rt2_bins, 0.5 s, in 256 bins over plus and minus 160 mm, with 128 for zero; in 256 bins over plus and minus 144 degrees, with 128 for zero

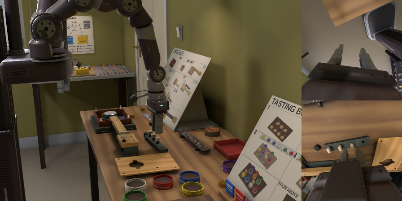R 443 -212 76, 0 0 -100, 7 -100 0, 26. L 128 409 137, 0 0 -100, -54 -84 0, 50. Base. Camera 40 -1588 549, 26 94 -24, 96 -27 -3

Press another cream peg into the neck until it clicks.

0 128 127 105 128 128 128 185 128 128 128 128 128 128 118 128 128 128
